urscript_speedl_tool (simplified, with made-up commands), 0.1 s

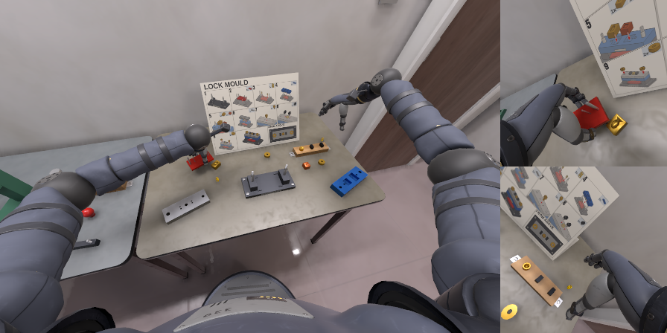R 344 421 599, 0 100 0, -47 0 88, 96, tips 15 -12 123, 21 106 124, 4 106 125, -13 107 122, -28 104 102. L -202 509 466, 0 100 2, 60 2 -80, 50, tips 15 -12 124, 24 -77 125, 6 -77 125, -10 -40 60, -21 -40 55. Camera 565, 0 77 63, 100 0 0

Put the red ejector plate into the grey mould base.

right: speedl(in_tool([0.000, 0.000, 0.000, 0.00, 0.00, 0.00]), a=5)
right: rq_move(0)
right: set_thumb([0.000, 0.000, 0.000])
right: set_index([0.000, 0.000, 0.000])
right: set_middle([0.000, 0.000, 0.000])
right: set_ring([0.000, 0.000, 0.000])
right: set_little([0.000, 0.000, 0.000])
left: speedl(in_tool([0.126, 0.160, -0.104, -0.01, 0.13, 0.32]), a=5)
left: rq_move(161)
left: set_thumb([0.000, 0.000, 0.000])
left: set_index([0.000, 0.000, 0.000])
left: set_middle([0.000, 0.000, 0.000])
left: set_ring([0.001, -0.009, -0.017])
left: set_little([-0.004, -0.011, -0.019])
